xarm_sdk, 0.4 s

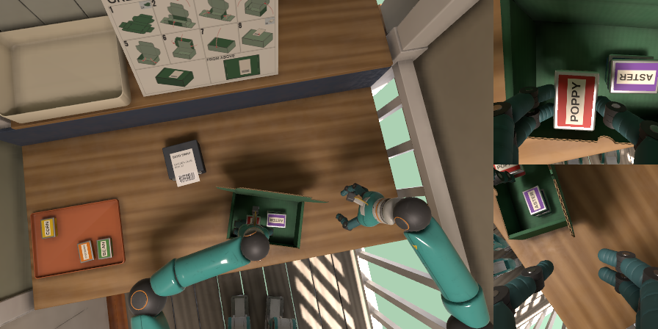R 617 -193 216, 8 29 -95, 94 -35 -3, 49, tips 0 -33 146, 12 32 147, -12 33 147. L 545 63 80, 14 0 -99, -9 -100 -1, 40, tips 0 28 145, 12 -29 146, -12 -29 147. Base. Camera 601 95 1089, 14 -1 -99, 2 -100 1
right.set_servo_cartesian([617.3, -192.6, 215.7, -178.1, -17.6, 68.9])
right.set_gripper_position(331)
right.move_thumb(0.0, -33.5, 145.8)
right.move_index(11.5, 32.3, 146.6)
right.move_middle(-11.5, 33.1, 146.7)
left.set_servo_cartesian([545.2, 62.8, 80.4, -179.3, -8.2, -5.5])
left.set_gripper_position(270)
left.move_thumb(0.0, 28.5, 144.9)
left.move_index(11.5, -28.7, 146.5)
left.move_middle(-11.5, -28.8, 146.6)
base.move(0.0, 0.0, 0.0)

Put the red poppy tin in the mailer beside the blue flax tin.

right.set_servo_cartesian([617.3, -192.0, 215.8, -178.1, -17.6, 68.9])
right.set_gripper_position(334)
right.move_thumb(0.0, -33.8, 145.9)
right.move_index(11.5, 32.7, 146.7)
right.move_middle(-11.5, 33.5, 146.8)
left.set_servo_cartesian([545.3, 62.3, 22.9, -179.9, -8.8, -5.9])
left.set_gripper_position(170)
left.move_thumb(0.0, 7.9, 137.9)
left.move_index(11.5, -11.6, 142.3)
left.move_middle(-11.5, -11.8, 142.4)
base.move(0.1, 0.0, 0.0)
